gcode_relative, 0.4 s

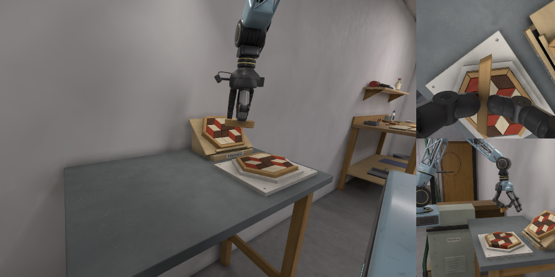R 578 -215 200, 1 0 -100, 67 -74 1, 6, tips 0 -18 158, 30 95 176, 0 12 160, -30 103 172. Base. Camera 183 343 295, 68 -69 -24, -70 -71 7

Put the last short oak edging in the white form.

G91 G1 X-70.7 Y-78.8 Z0.2 A0.3 B0.2 C-24.8 S0.0
M100 (ring) 0.0 -7.9 3.3
